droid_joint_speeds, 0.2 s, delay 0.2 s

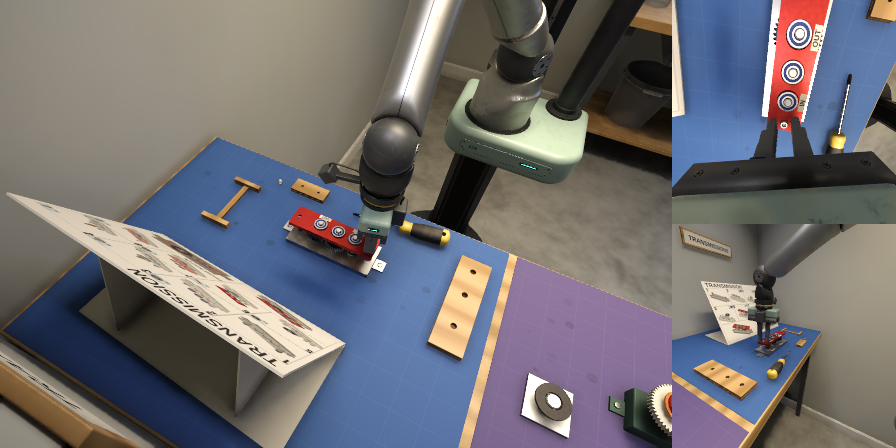R joints 36 40 32 95 -26 53 -98, 576 -120 928, 0 0 -100, -97 -25 0, 17. Torso joints 522. Camera 977 -17 1496, -56 -25 -79, -45 89 5

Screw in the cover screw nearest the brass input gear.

[-0.30, -0.13, -0.47, 0.00, 0.40, -0.11, 1.62, 1.00, 0.000]
